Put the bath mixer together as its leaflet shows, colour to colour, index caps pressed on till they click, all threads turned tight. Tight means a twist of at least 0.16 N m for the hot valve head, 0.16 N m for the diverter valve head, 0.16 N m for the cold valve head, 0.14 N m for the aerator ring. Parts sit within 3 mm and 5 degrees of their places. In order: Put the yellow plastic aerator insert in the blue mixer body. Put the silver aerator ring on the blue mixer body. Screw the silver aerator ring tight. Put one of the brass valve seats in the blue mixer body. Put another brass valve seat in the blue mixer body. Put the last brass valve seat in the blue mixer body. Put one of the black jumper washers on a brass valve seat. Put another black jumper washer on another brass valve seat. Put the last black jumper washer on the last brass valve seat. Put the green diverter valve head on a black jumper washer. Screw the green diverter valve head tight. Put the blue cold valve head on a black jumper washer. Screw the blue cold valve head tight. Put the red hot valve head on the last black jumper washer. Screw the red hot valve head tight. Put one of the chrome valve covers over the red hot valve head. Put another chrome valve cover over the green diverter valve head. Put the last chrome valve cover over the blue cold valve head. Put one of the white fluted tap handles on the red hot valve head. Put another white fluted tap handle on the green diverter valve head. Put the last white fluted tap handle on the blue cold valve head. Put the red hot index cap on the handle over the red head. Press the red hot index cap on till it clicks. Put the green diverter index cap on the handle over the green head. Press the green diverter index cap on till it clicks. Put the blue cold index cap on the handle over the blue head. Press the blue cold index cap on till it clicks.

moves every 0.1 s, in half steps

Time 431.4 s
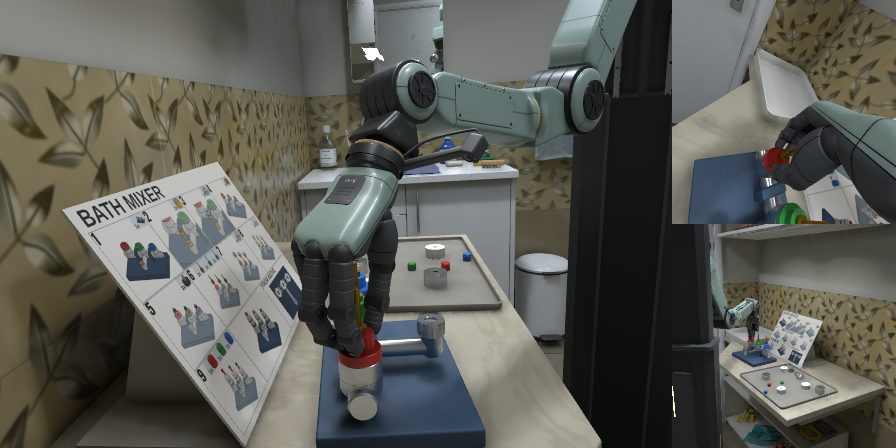C513 R502556362501600500431500428024t519534648i531577650m508578650r487551568e589504438

R500500500501558502500t501508499i499496499m500496499
R500498500500558500500t502511497i499494498m500495498
R500498500502560499500t502513497m500494498
R500498500502560499500t502511497
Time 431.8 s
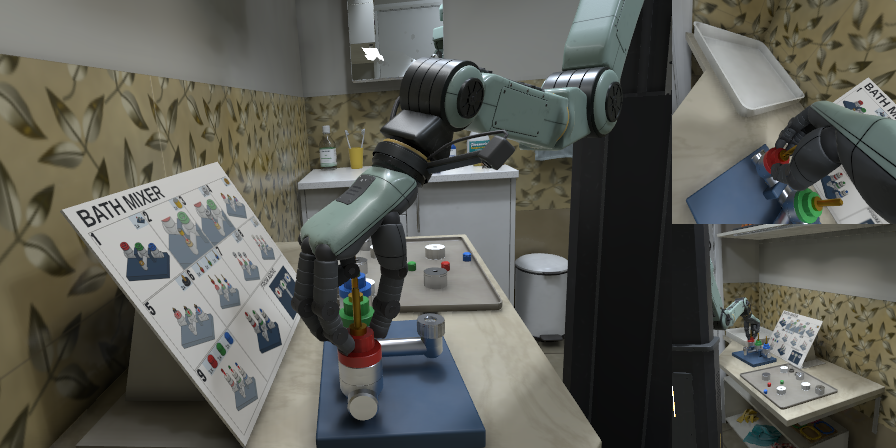C513 R502556362500600499408500461023t519535648i531577650m508577650r487551568e593505434

R502498499503560501500
R502498499503562501500m500495498
R500498500500564500500
R500498500500566500500
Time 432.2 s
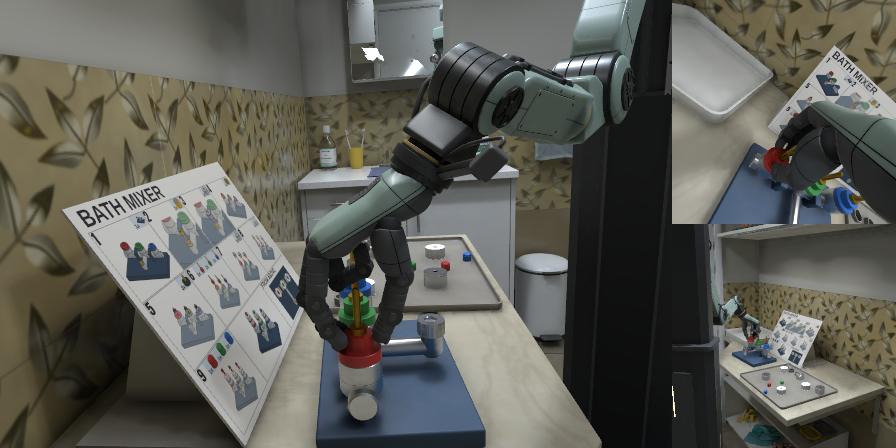C513 R502556362500600500400500507023t520535648i531577650m508577650r487551568e592500426

R500498500502566499500
R500498500502554499500
R500498500500540500500
R500498500500534500500t501512497
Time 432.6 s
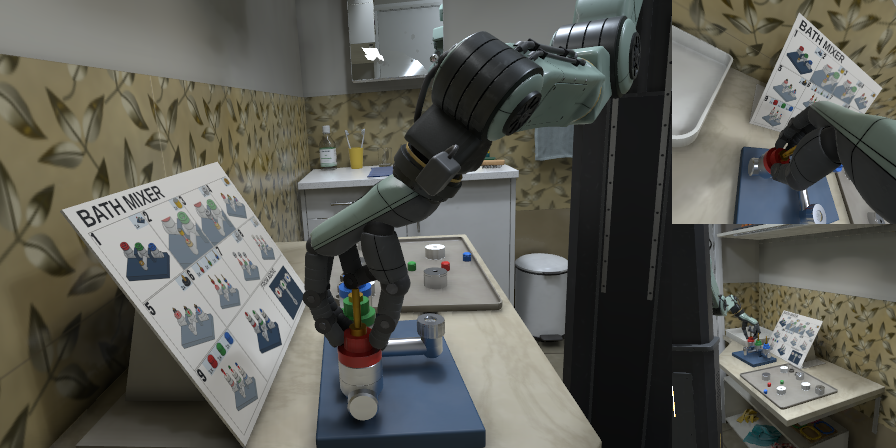C513 R502556362500600500415500552023t520534648i531577650m508577649r487551568e586490415

R500498500500534500500t501513497m500494498
R500498500500536500500
R500498500502530499500t501507498i499496499m500497499
R500498500502516499500t500501500i500499500m500499500
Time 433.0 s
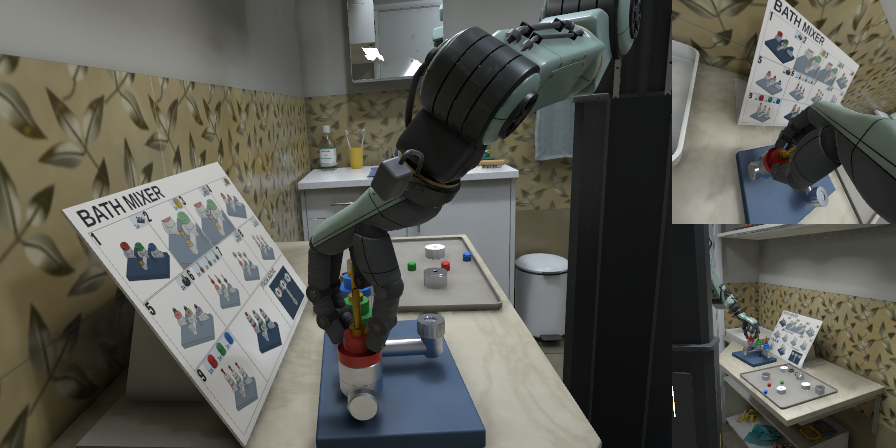C513 R502556362500600500431500572023t519534648i531577650m508577650r487551568e580477407

R500498500500500500500t500499500i500501500m500501500
R500498500499482498500
R503498501499470498500t501499500i500501500m500501500
R503500501500466500500i500501500m500501500
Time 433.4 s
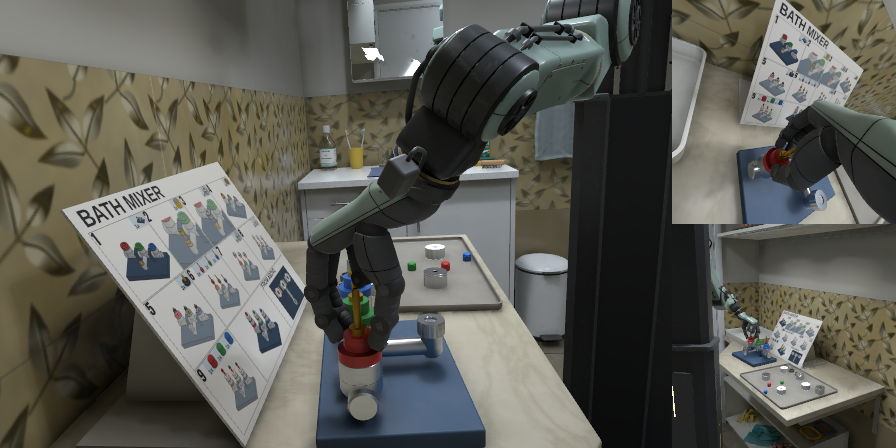C513 R502556362501600500424500565027t519533648i531579650m508579650r487551568e583483410

R500502500500466500500t500496500i500504500m500504500
R500500500500466500500t500497500i500504500
R501500502498460501500r500500501
R501500502498446501500t500499500m500501500r500498505
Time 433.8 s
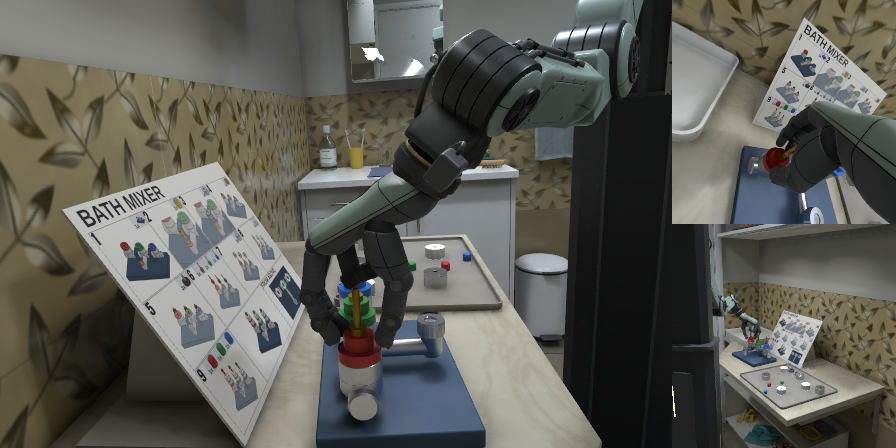C513 R502556362501600500409500540034t520530648i531583650m508583650r487551568e588493418

R500500500500434500500m500501500r500499506
R500500500500432500500r500499507
R500500500498436501500r500499506
R500502500498438501500r500499505
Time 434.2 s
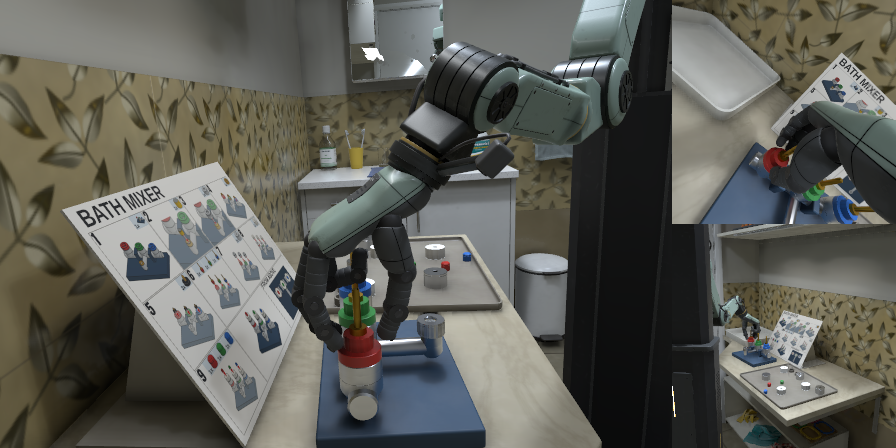C513 R502556362500600501400500491035t520529648i531583650m508583650r487549576e593503430

R500502500498440501500r500499503
R499500503497442499500
R499500503499442498500
R500502500499442498500
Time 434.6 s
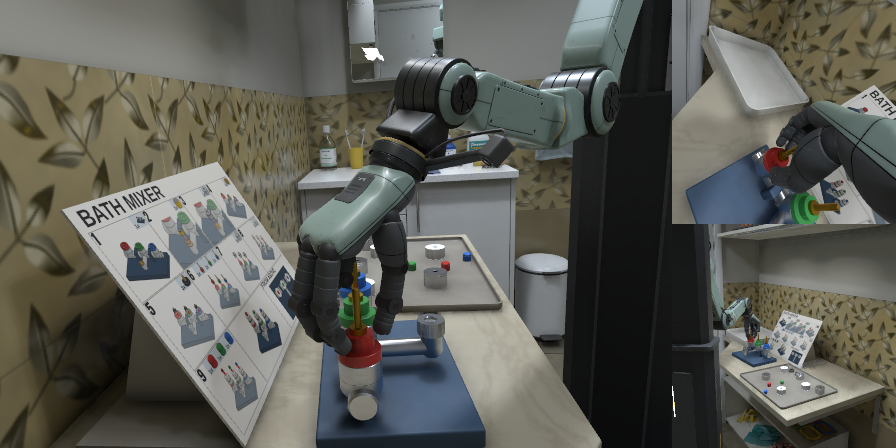C513 R502556363500600501415500448035t520529648i531583650m508583650r487548579e592505436

R499502498497444499500
R498500501497444499500
R499500503499442498500
R500500500499442498500
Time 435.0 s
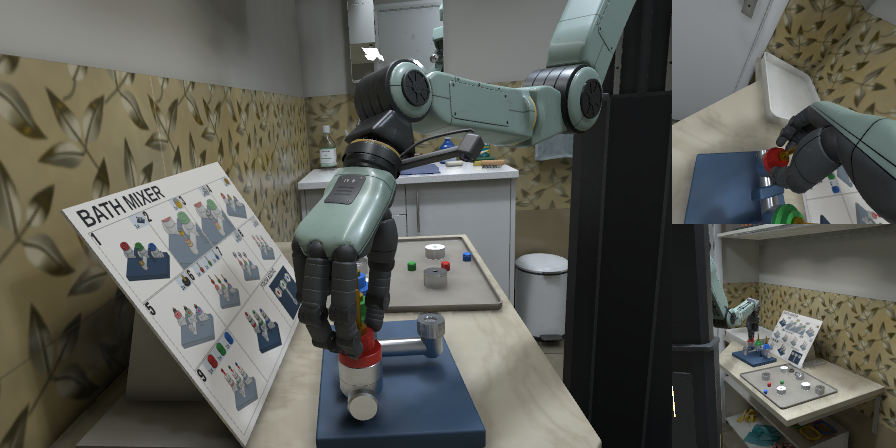C513 R502556363500600500445500416035t520529648i531583650m508583650r487548579e586503438

R500500500499440498500
R500500500500438500500
R500500500499440498500t500501500i500498500m500498500
R500498500501450497500t500505500i500495500m500495500
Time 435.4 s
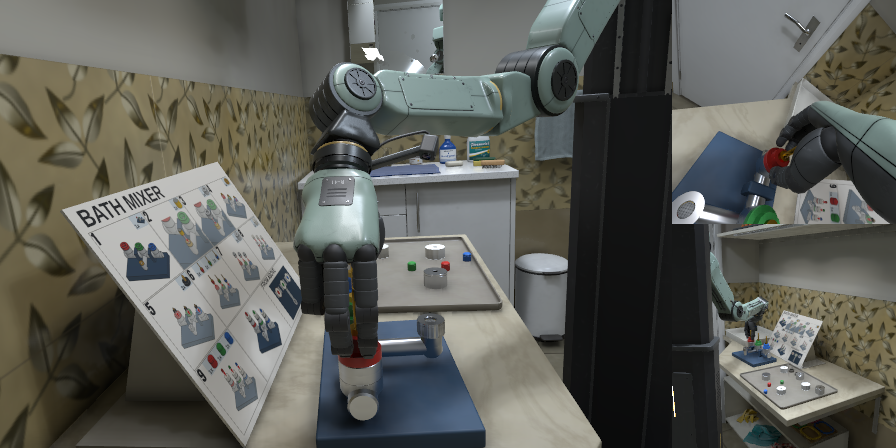C513 R502556362499600500489500401035t520529648i531583650m508583650r487548579e575495437

R498498501499460498500t500508500m500495500
R500500500499466498500t500504500i500495500m500495500
R500500500502468499500t500498500i500495500m500495500
R500500500502468499500t500505499i499497500m500497499
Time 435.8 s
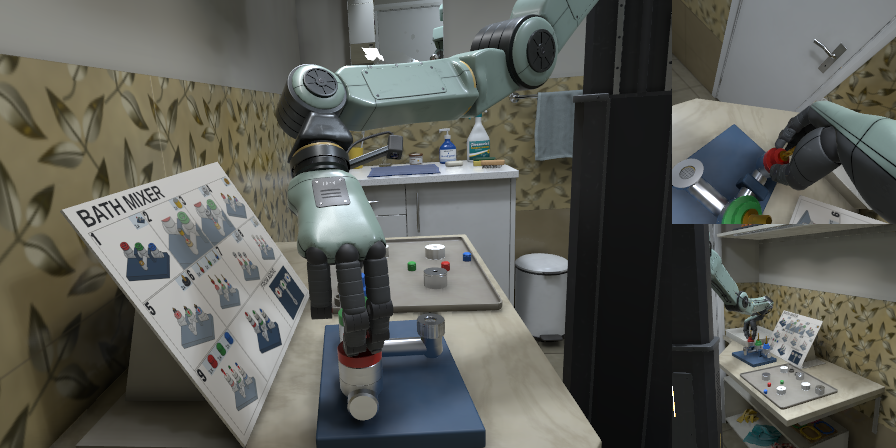C513 R502556362500600500517500401026t520532649i531578650m508578650r487548579e566484433

R500500500500470500500t501517496i499494498m500494497r500500497
R501500502500482500500t502526492i498489496m500490495r500500496
R503498501500494500500t502527491i498488496m500489495
R502498499t502527491i498486496m499487495r500500497
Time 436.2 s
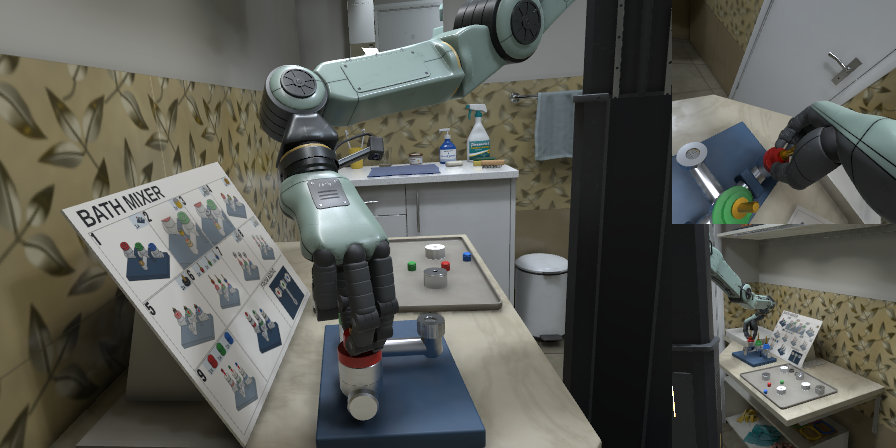C513 R502556363500600500531500405022t521536648i531577650m508577649r487548576e560477430

Rt501526491r500500497
Rr500500497
Rr500501497
hold
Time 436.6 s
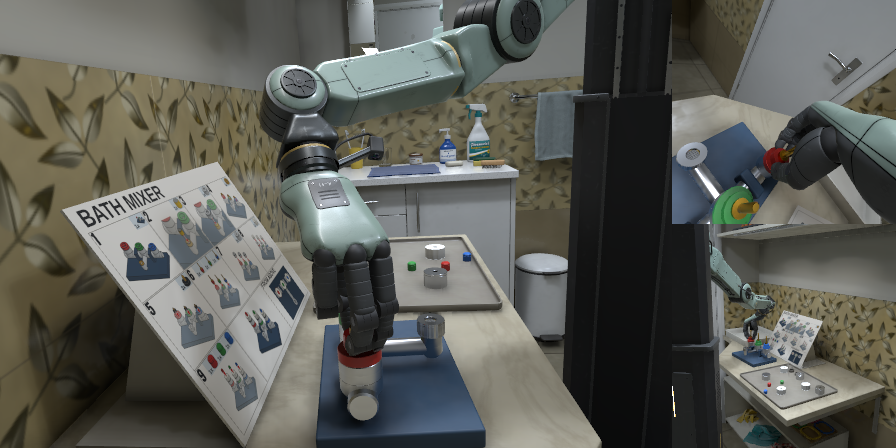C513 R502556363500600500531500405022t520535648i531576650m507576649r487549572e560476430

R502498499500508500500r500501497
R502498499500520500500
R502498499500530500500t502527491r500501498
R500498500500534500500
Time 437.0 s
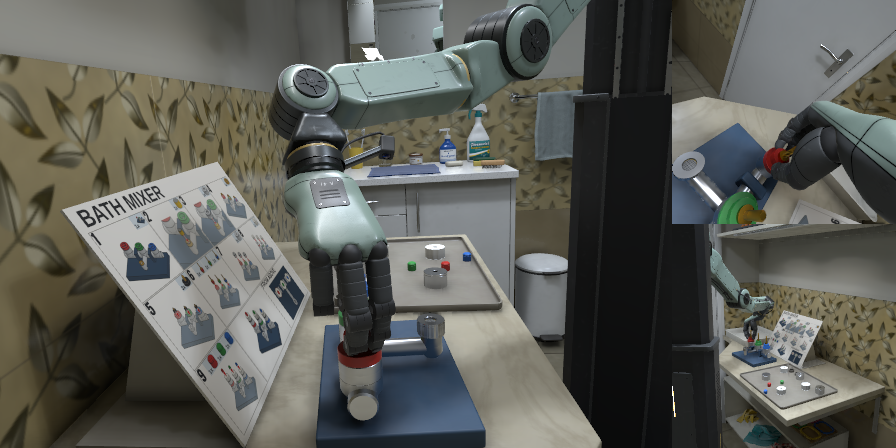C513 R502556363500600500521500402022t519535648i531576650m507576650r487550569e565484433

R500498500500534500500r500502499
R502498499500534500500
R502498499500540500500
R500498500500552500500
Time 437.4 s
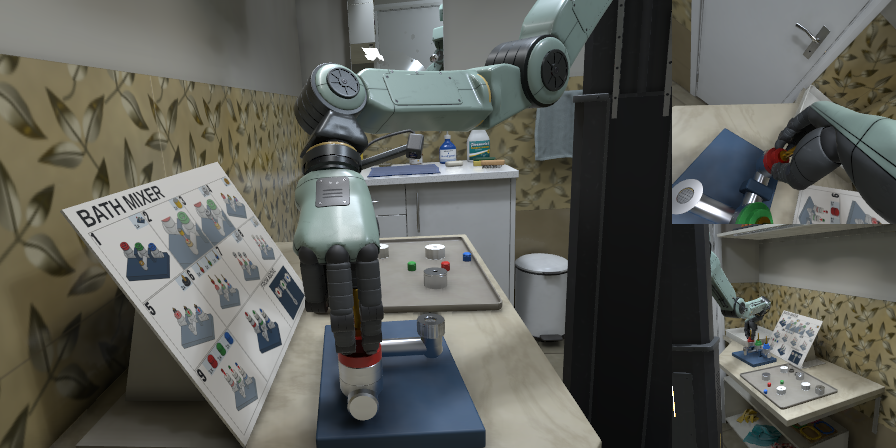C513 R502556363501600500490500401022t519535648i531576650m507576650r487552568e574494436

R502498499501560502500
R502498499501562502500
R500498500499560503500
R500498500501558502500
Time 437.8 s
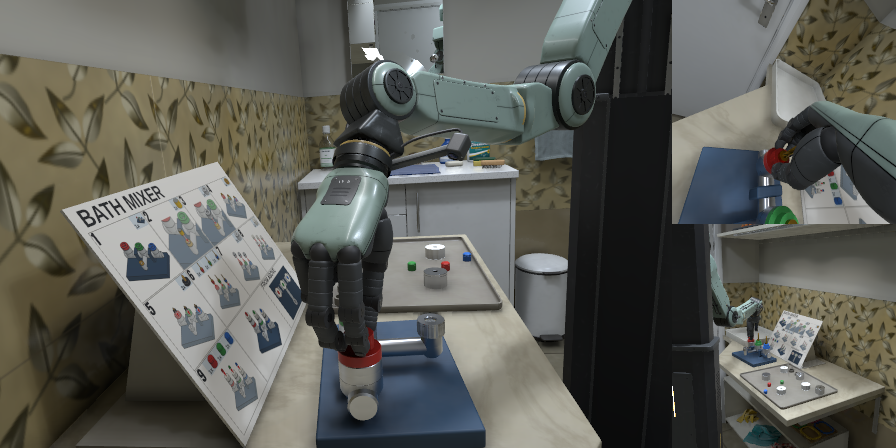C513 R502556362500600500446500416022t519535648i531576650m507576650r487552568e585503438

R500498500500558500500
R500498500500558500500
R500498500501556502500
R500498500503556501500
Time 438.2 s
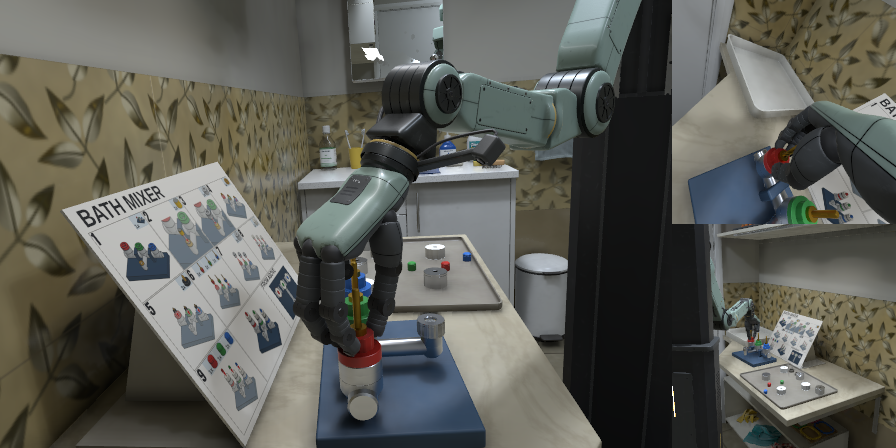C513 R502556362500600499415500447022t519536648i531576650m507576650r487552568e592505437

R500498500503558501500
R500498500501560502500
R500498500500562500500
R500498500500562500500
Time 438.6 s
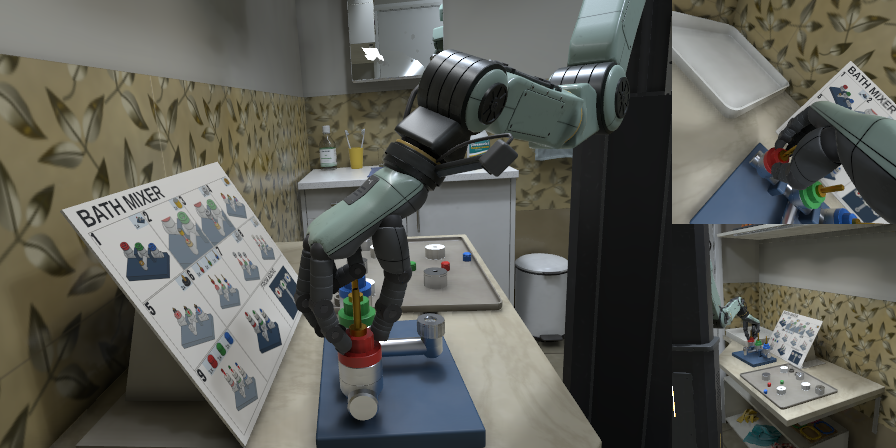C513 R502556362500600500401500490022t519536648i531576650m507577650r487552568e593503430

R500498500502564499500
R500498500502568499500
R501498502500566500500t506527491i497487495r500500499
R501498502500552500500
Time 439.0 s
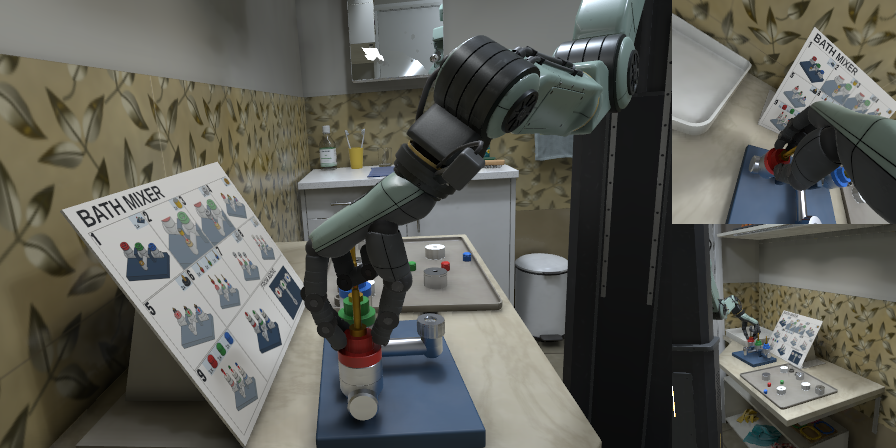C513 R502556362500600499408500539021t514536648i531575650m507578650r487552568e589494419

R502498504502540499500t510526491m500485494
R502498504502536499500
R502498504499534498500t512527491
R501498502499534498500
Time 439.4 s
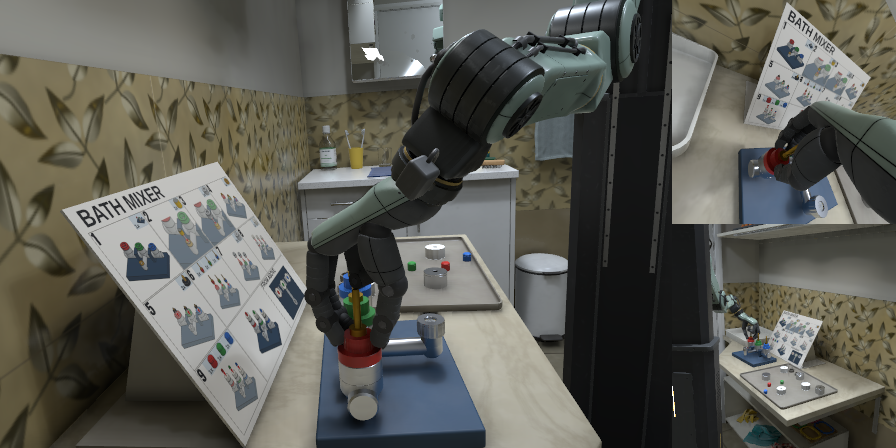C513 R502556362500600500422500563021t514536648i531576650m508576650r487552567e584485411

R500498500500532500500
R500498500500520500500t513528491m499488495
hold
Rt514528491m499487495
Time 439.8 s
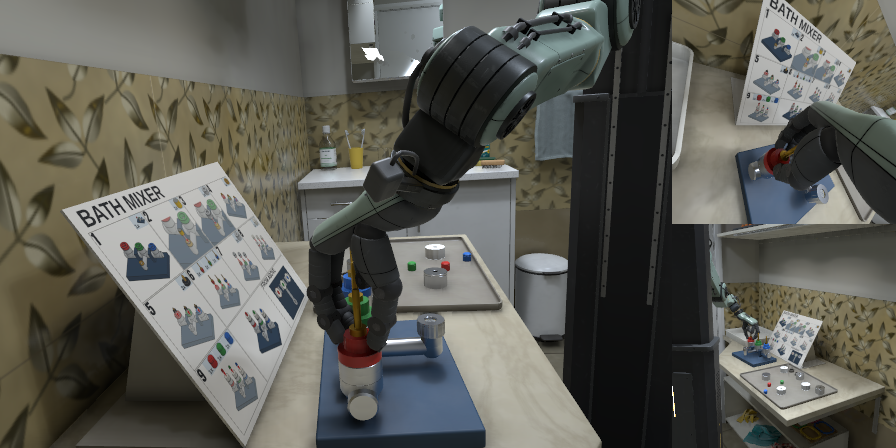C513 R502556362500600500432500573021t516536648i531576649m508577650r487552567e580477406

hold
Rt509521494i498490497m500490496
R501498502500504500500t502507498i499496499m500496499
R501498502500506500500t499500500i500501500m500501500
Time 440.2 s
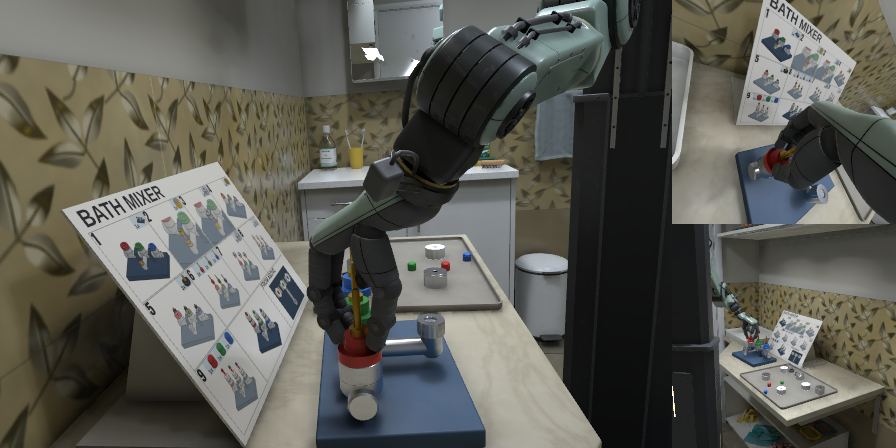C513 R502556362500600500432500574022t517535648i531576650m508577650r487552567e579476406

R503498501500502500500t499500500
R503498501500496500500t499500500i500501500
R500500500500484500500t500500499i500501500m500501500
R500500500500474500500t500498500i500502500m500503500
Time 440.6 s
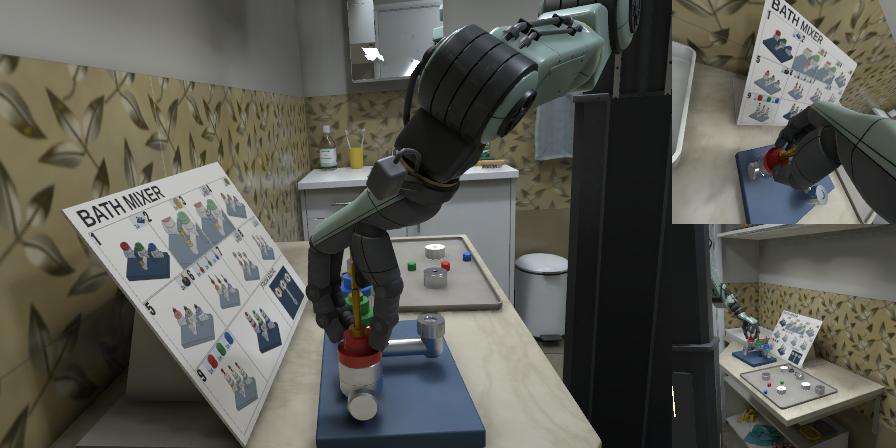C513 R502556362500600500429500570026t516533648i531578650m508579650r487552567e581479408

R501500502500468500500t501494500i500506500m500506500r500498504
R501500502500466500500t502495500r500497507
R500500500500466500500t503497500i499503500m500502500r500497508
R500500500500466500500t502500500r500499507
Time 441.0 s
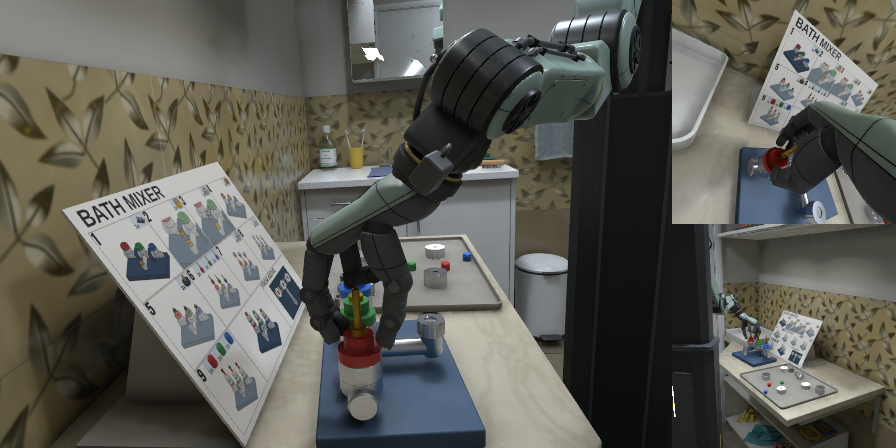C513 R502556362500600500415500553037t517528648i531584650m508584650r487549572e586490415

R500500500500454500500r500500505
R502500499500440500500r500500503
R501500502498436501500t501500500r500500502
R499500503498436501500
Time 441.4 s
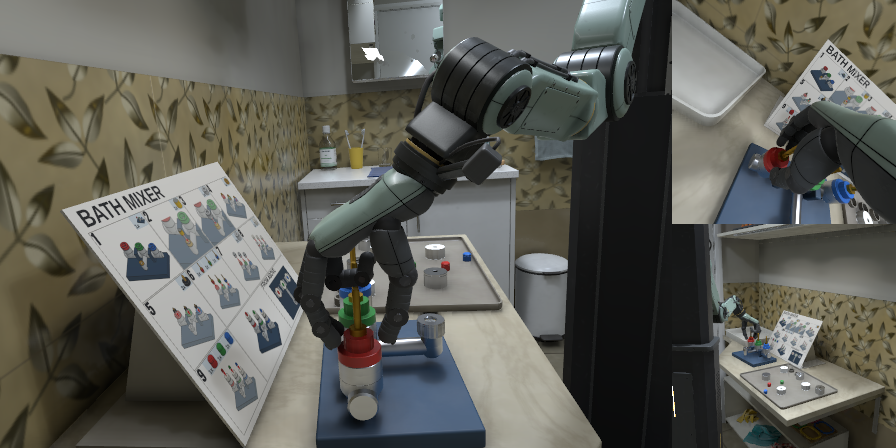C513 R502556362500600501401500510036t519528648i530584650m508584650r487548579e592500426

R500500500498436501500
R500500500498438501500m500499500
R500502500499440498500t500503500i500497500m500496500
R500500500499442498500t500507500i500493500m500494500
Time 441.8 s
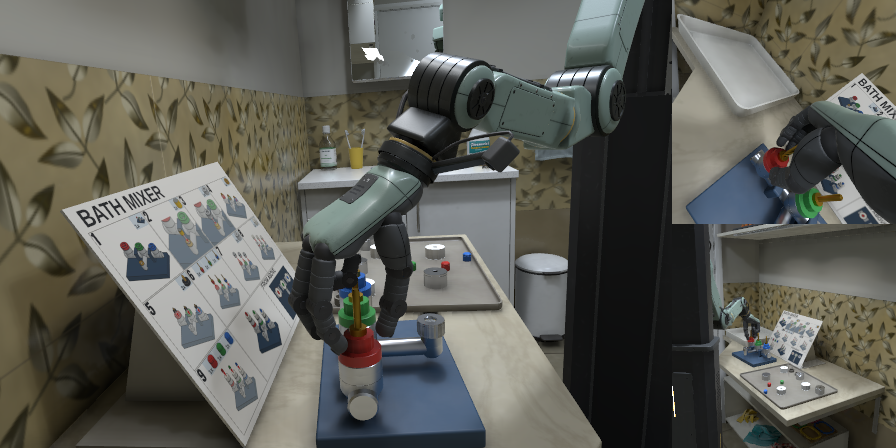C513 R502556362500600501405500468036t520528648i530584650m508583650r487548579e593505434

R500500500497442499500t500510500i500491500m500494500
R498500501497448499500t500504500i500496500m500494499
R498500501500470500500t500504499i500498499m500497498
Rt500514496i499494498m500493497r500500497
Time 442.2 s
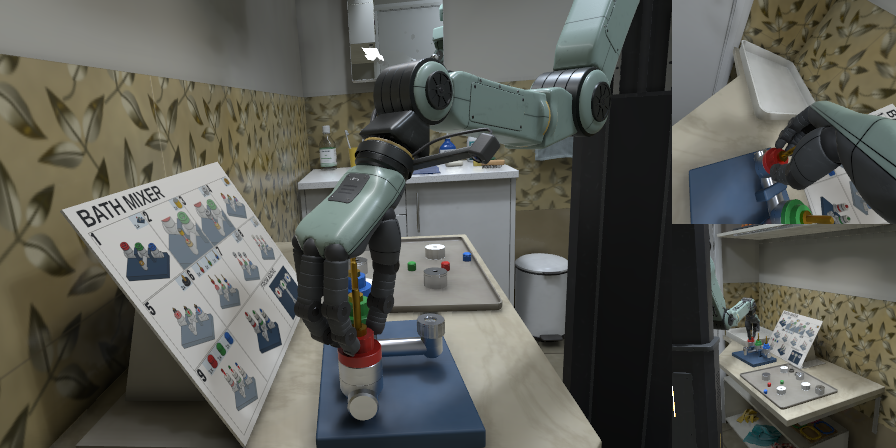C513 R502556362499600501426500433025t520533649i531578650m508577650r487548579e590505438

Rt502525491i498489496m500490495r500500496
Rt502526491i498488496m500489495
R500500500497506499500t502526491i498487496m500487495r500500497
R500500500499528498500r500500497
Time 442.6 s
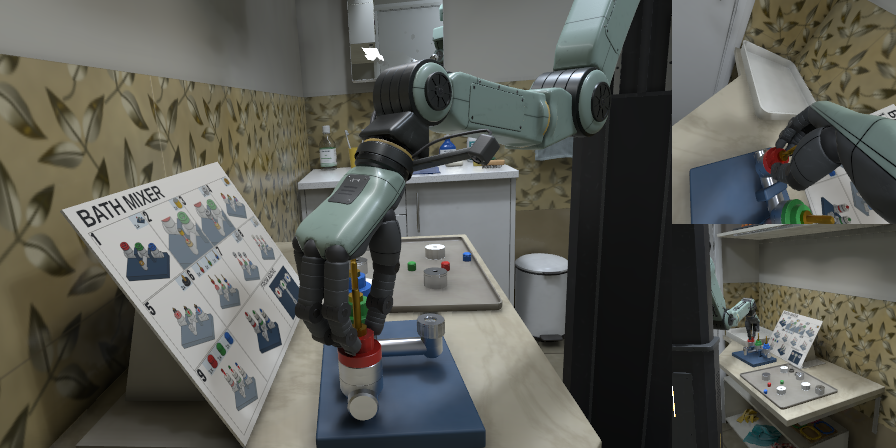C513 R502556362500600500425500434022t520535648i530577649m508577649r487549575e590505438

R502500499500548500500r500500497
R502500499501556502500r500501497
R500500500502560499500t507526492r500501497
R498500501502562499500t510526491m499484494r500501497
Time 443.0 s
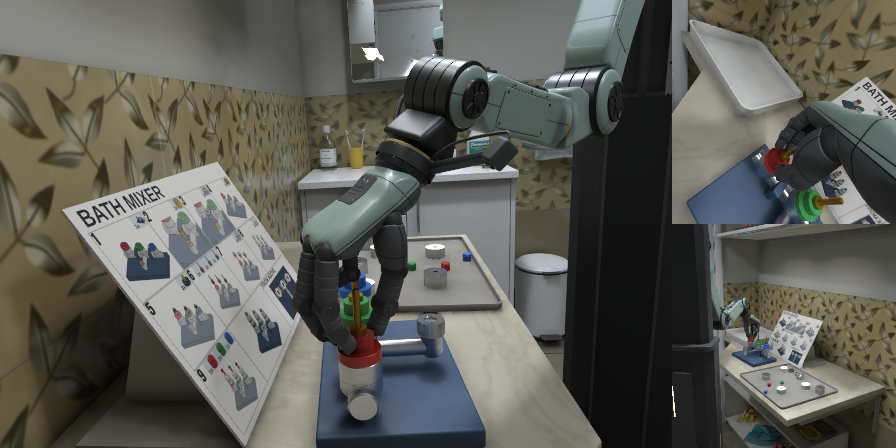C513 R502556362500600500405500468022t513536648i531576649m509578650r487549571e593505434

R500500500500564500500
R501500502500564500500t512526492r500501498
R501500502502566499500
R502500504502568499500t516526492r500502498
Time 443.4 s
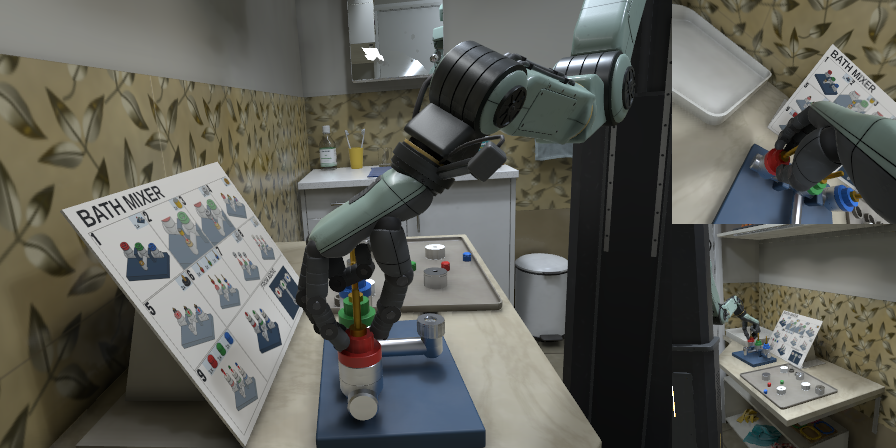C513 R502556362500600500401500516021t511536647i531576649m509577650r487551568e591499425

R500498500500564500500
R501500497502550499500
R499500494502540499500t518526491i497486496m499491496
R498500490500534500500
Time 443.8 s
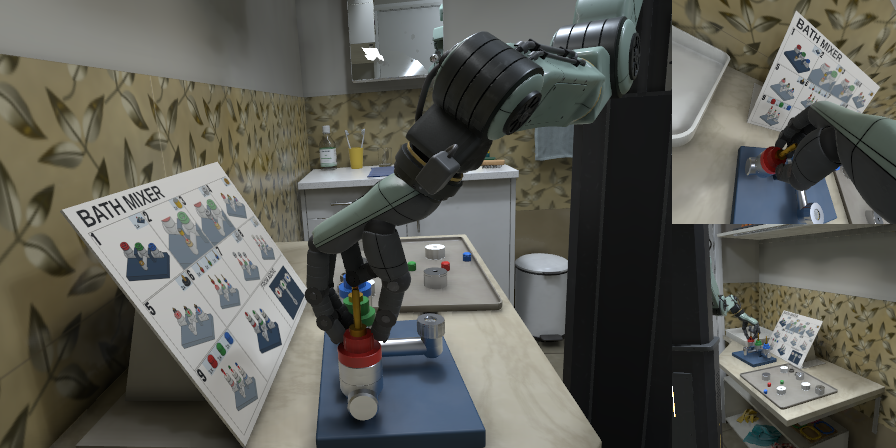C513 R502556363500600501415499553018t512537647i531577650m508572648r487552567e586490415

R496500491500534500500
R497500493499534498500t518526491i498485495
R498500494497530499500
R498498494497518499500
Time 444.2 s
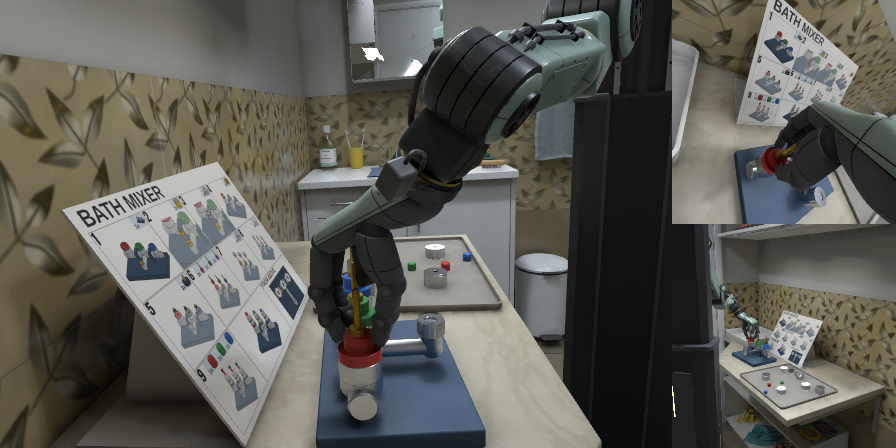C513 R503556363499600501430499572019t513537647i532577650m508574648r487552567e581479408

Rt520526491i496485495
hold
hold
R499500498500500500500
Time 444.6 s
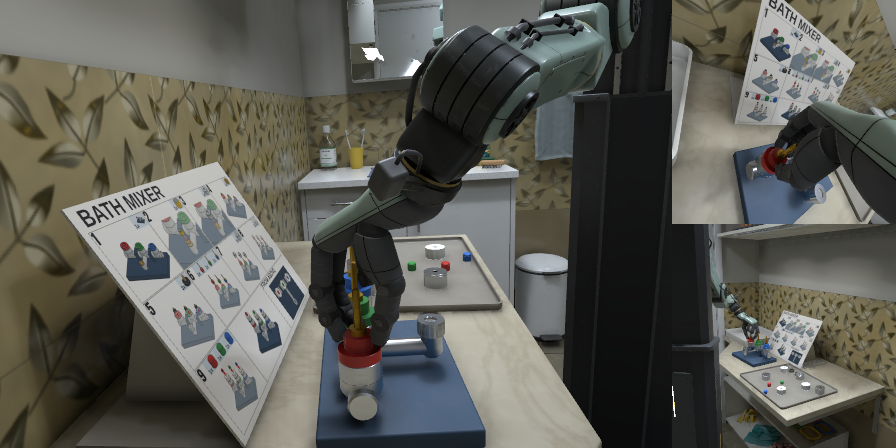C513 R503556363500600501432499573019t513537647i532577650m508574648r487552567e580478407

hold
hold
Ri497482494m499497499
hold
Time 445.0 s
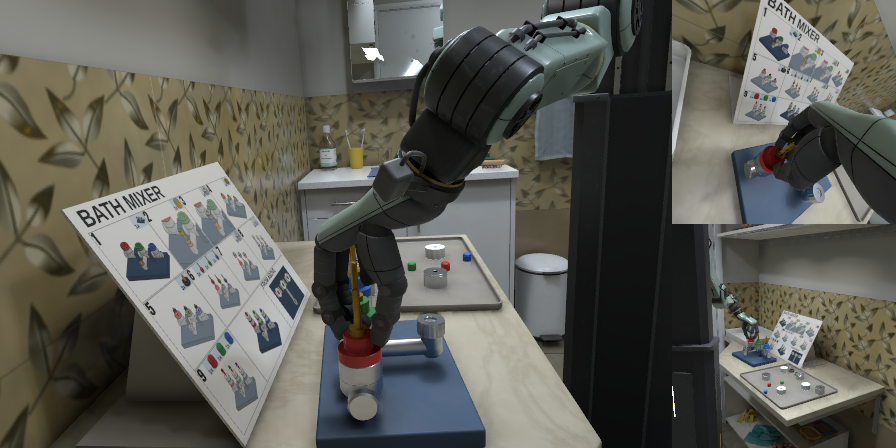C513 R503556363499600501431499573017t516537648i531578650m507569647r487552567e581479407

Rt513523492i497483495m500499500
Rt507510497i499492498
R492498491497502499500t501500500i501500500m501500500
Rt501499500m500501500
Ri500501500
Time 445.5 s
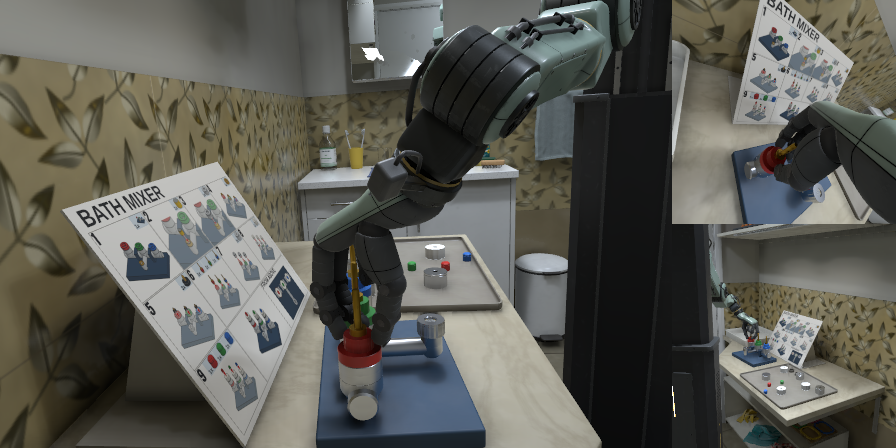C513 R503556363500600501432499574020t514535648i531579650m507570647r487552567e580477406

Rt502500500i499501500m500501500
Rt502499500i499502500m500502500
Rt503495500i500505499m501508500r500499502
Rt505492500i500507499m501514501r500498506
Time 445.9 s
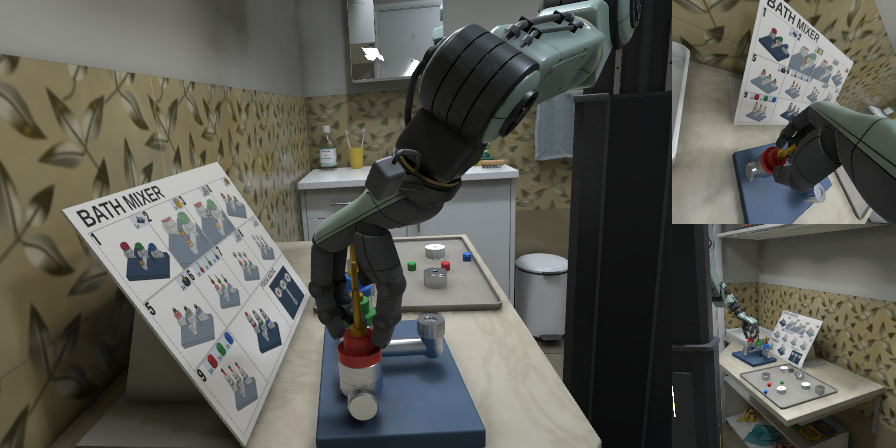C513 R502556363500600501433499574026t516532648i530582650m507574647r487552567e580476406

Rt504493501i500505500m501515502
Rt502497501i500501501m501509502r500499507
Rm500501501r500499506
R500498500r500499505
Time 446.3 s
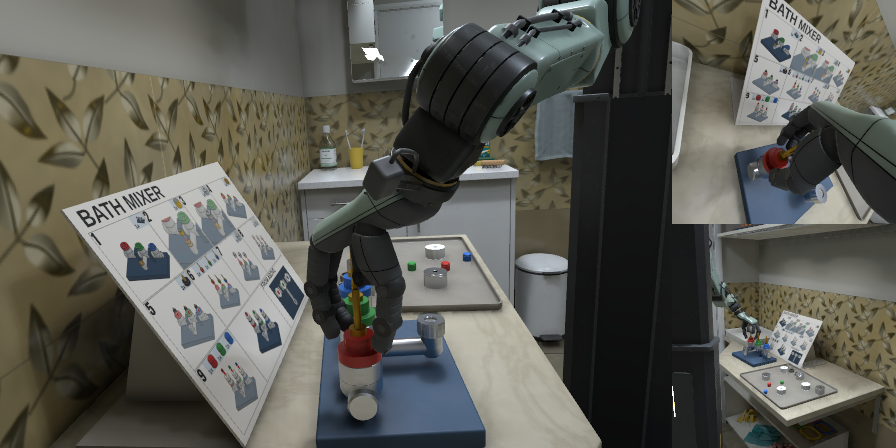C513 R502556362500600500432500574041t519526649i531586650m508587649r487549576e580476406

R500484500r500499503
R501466502
R500452511t500496500i500504500m500504501
R501444523t500493500i500507500m500507501r500500501
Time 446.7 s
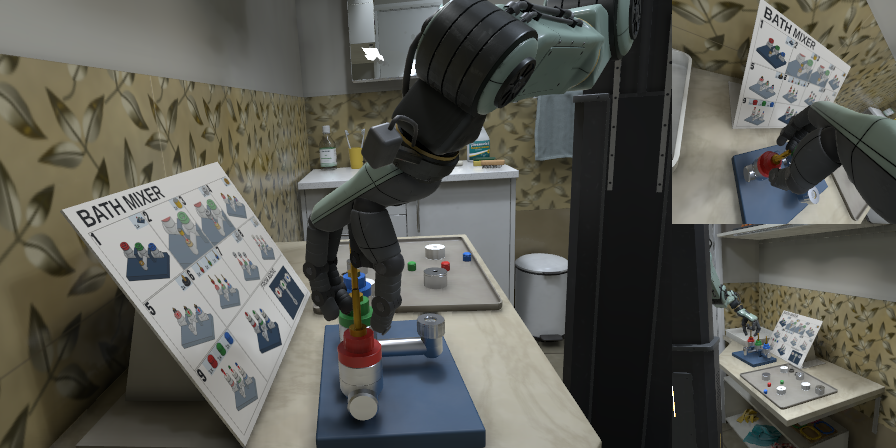C513 R502549363500600500432500573042t519526649i531587650m508587650r487548579e581480409

R501442534m500506500
R501452549
R503466568
R503476584
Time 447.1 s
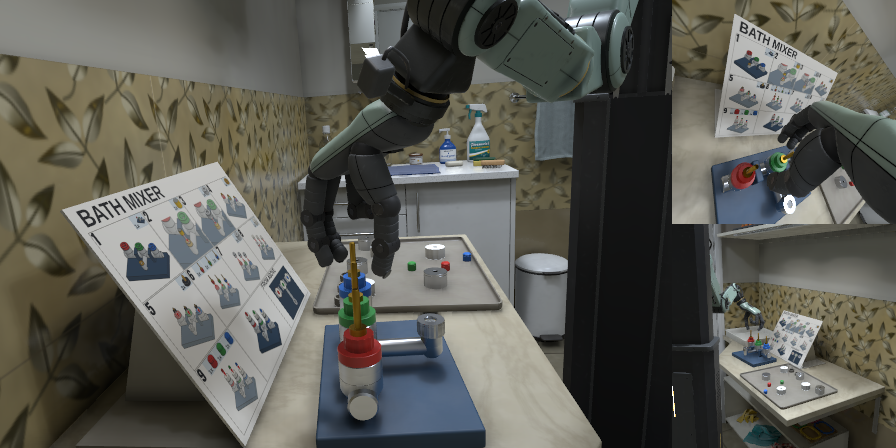C513 R503538374500600500432500573054t519520649i531593650m508593650r487549580e585491417

R502484597
R503492605
R505500609
R503506610
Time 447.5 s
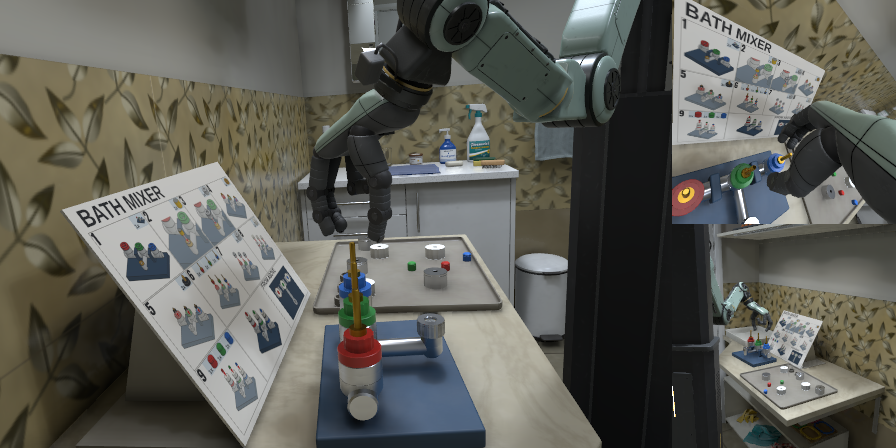C513 R503536396500600499432500573054t519520649i531593650m508593650r487549580e589502432

R502510608
R504512607502498499500
R504516607
R504518607
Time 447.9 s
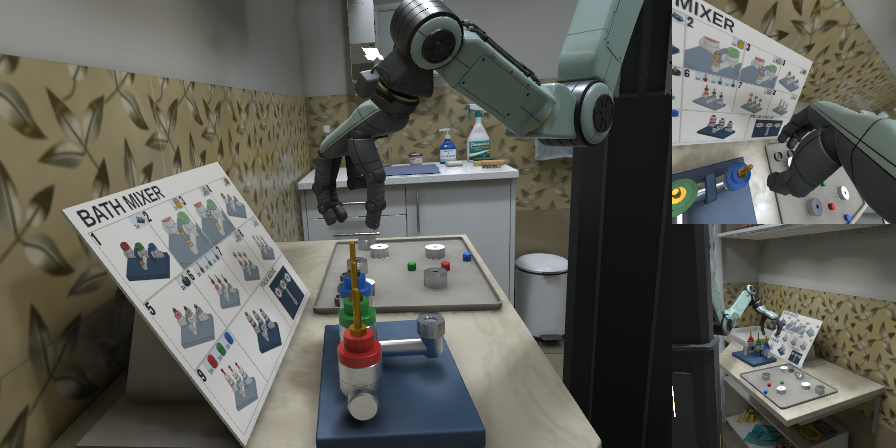C513 R504538421500600500431500573054t519520649i531593650m508593650r487549580e596510446

R503520605
R503522605
R505524604
R505526604501500502500
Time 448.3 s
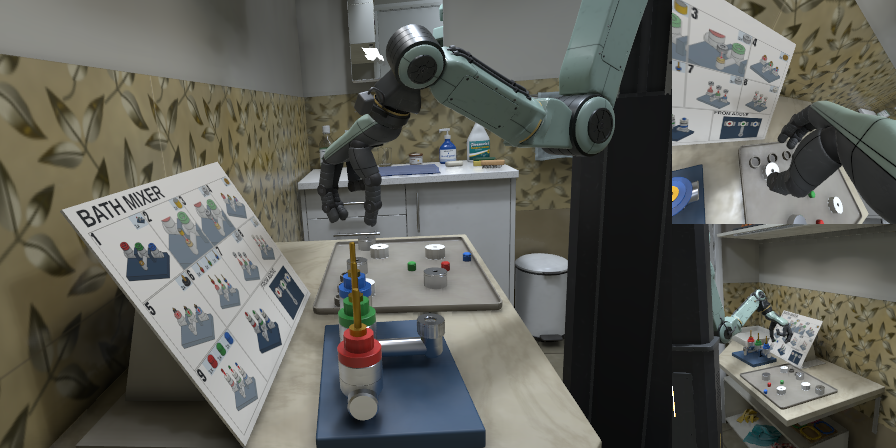C513 R505543444501600500431501573054t519520649i531593650m508593650r487549580e603515457

R505530604
R504534602
R504536601
R503540599
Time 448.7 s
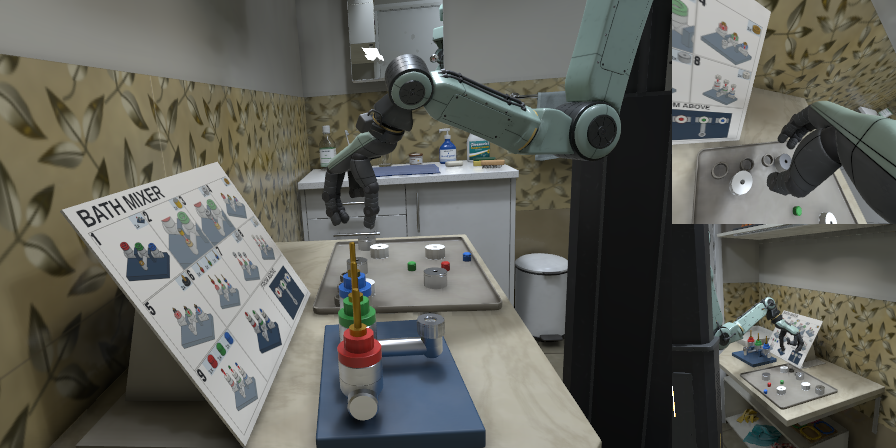C513 R505551467500600499431500572054t519520649i531593650m508593650r487549580e610518466

R504546592
R502550577
R501554554502498499500
R501550532
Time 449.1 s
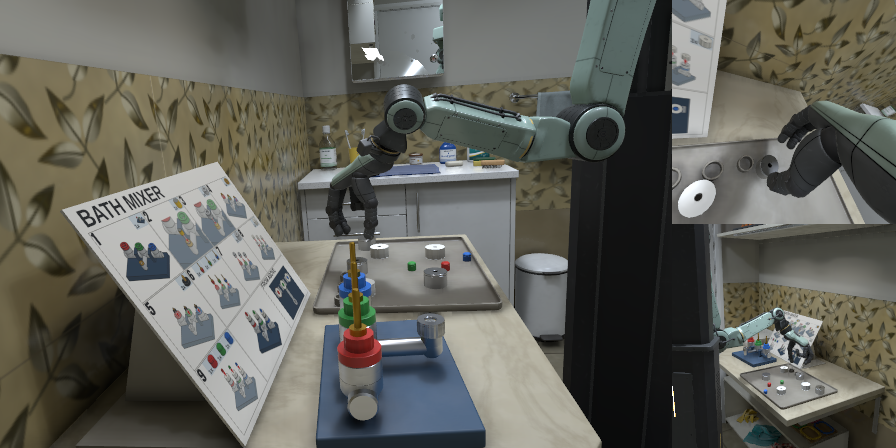C513 R506562485501600500430501572054t519520649i531593650m508593650r487549580e614519470

R501540513501500502500
R501526502
R500512500
hold
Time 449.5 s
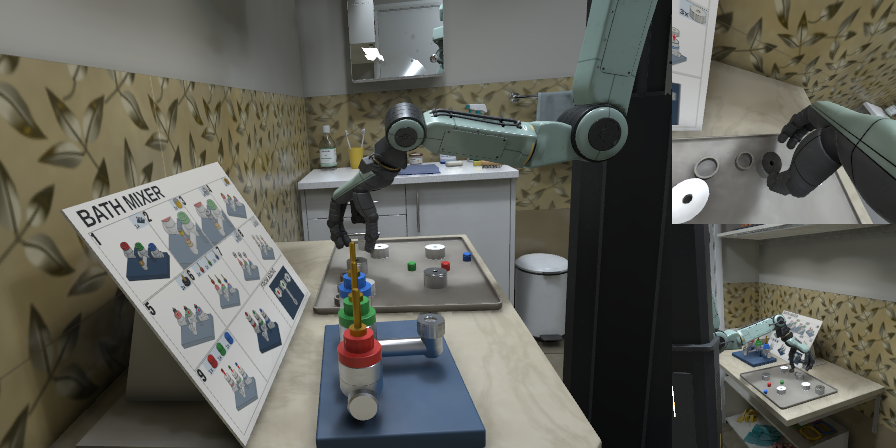C513 R506568486500600500430500572054t519520649i531593650m508593650r487549580e616519470

hold
hold
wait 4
R500502500
hold
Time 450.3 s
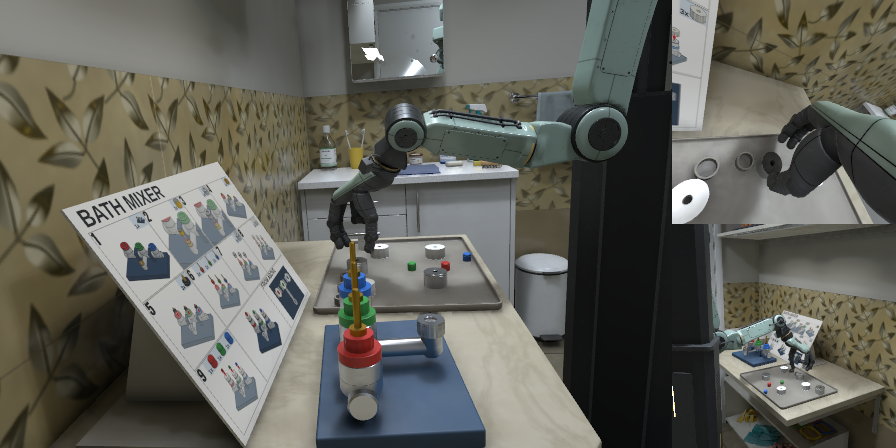C513 R506568486500600500430500572054t519520649i531593650m508593650r487549580e616519470

hold
hold
R502514499
R501530497
R501536497
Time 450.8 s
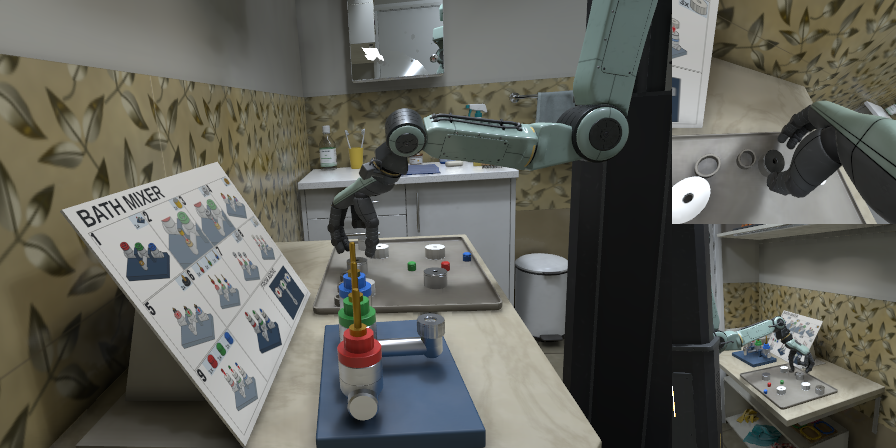C513 R506571486500600500430500572054t519520649i531593650m508593650r487549580e616519470

R500534500
R500528500
R500518500
R500508500
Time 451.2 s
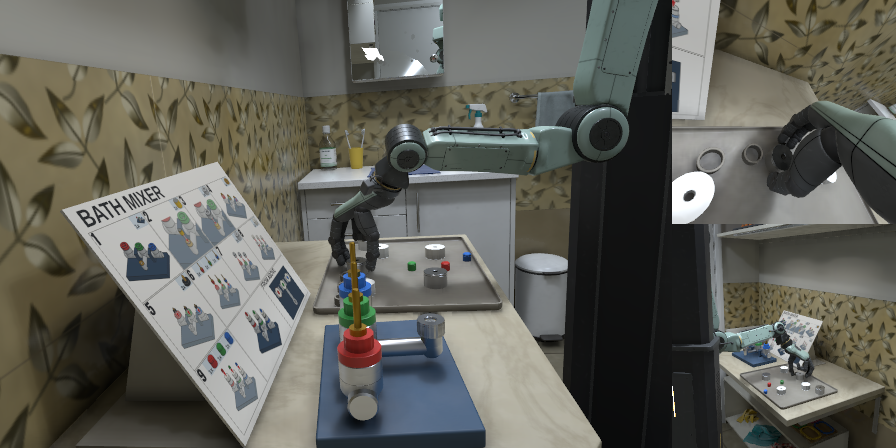C513 R506577486500600500430500572054t519520649i531593650m508593650r487549580e616519470

hold
hold
Rt500506500i500495500m500497500
R500502500t500507500i500492500m500493500
Rt500506500m500490500
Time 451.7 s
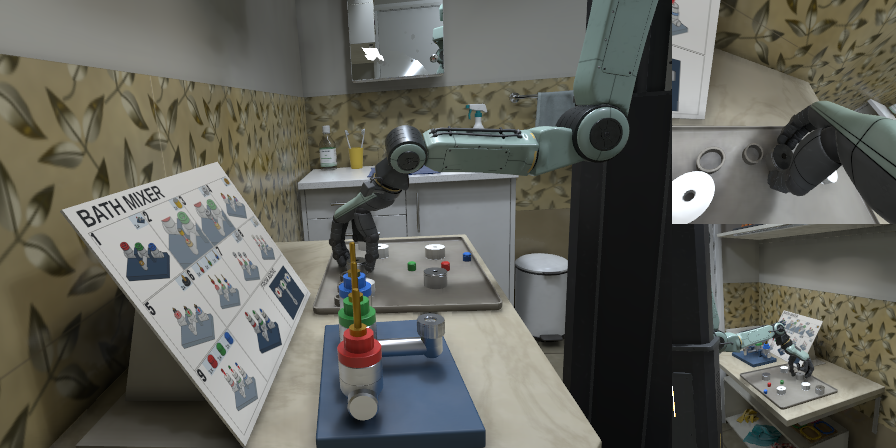C513 R506578486500600500430500572045t519524649i531588650m508589650r487549580e616519470

Rt500505500i500494500m500495500
Rt500504500i500495500m500496500
Rt500502499i500497499m500499499
Rt500506499i500497499m500497499r500500498
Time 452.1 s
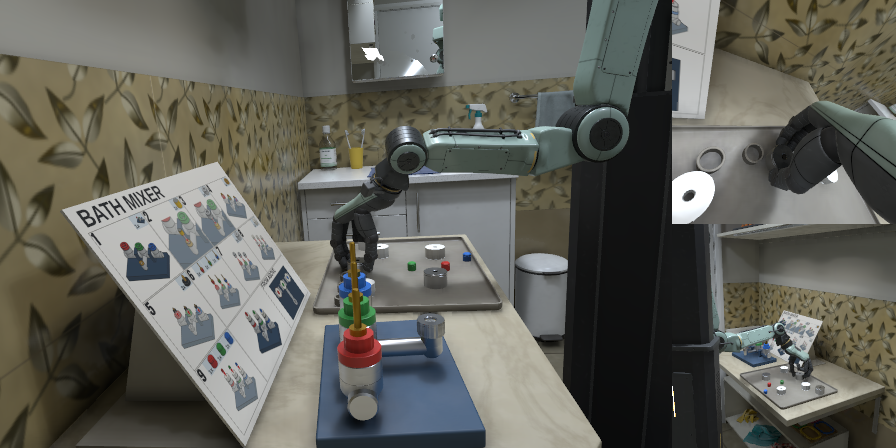C513 R506578486500600500430500572038t519526649i531583650m508584650r487549580e616519470

Rt501510498i499495499m500496499r500500496
hold
Rt501511498i499494499m500495499r500500496
Ri499493498r500500497
